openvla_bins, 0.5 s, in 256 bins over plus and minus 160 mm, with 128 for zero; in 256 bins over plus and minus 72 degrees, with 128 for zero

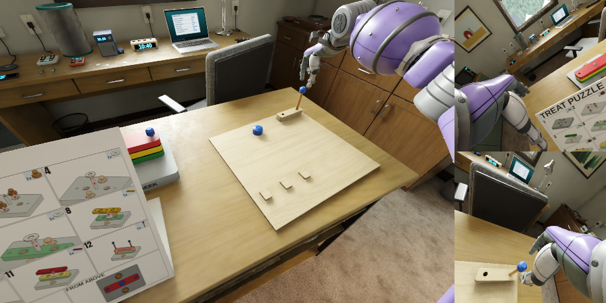R 272 -246 654, 0 70 71, -7 -71 70, 28, tips 15 17 124, 15 77 126, 6 43 74, -10 40 66. L -512 33 96, 0 70 71, 46 63 -62, 96, tips 15 12 123, 21 -106 124, 4 -106 125, -13 -107 122. Base. Head -27 45. Camera 439, 0 -70 -71

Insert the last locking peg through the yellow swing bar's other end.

128 131 131 128 128 128 71 128 130 128 128 126 128 128 128 128 128 128 128 128 128 128 128 128 128 255 128 128 128 128 128 128 128 128 128 128 128 128 128 128 128 128 128
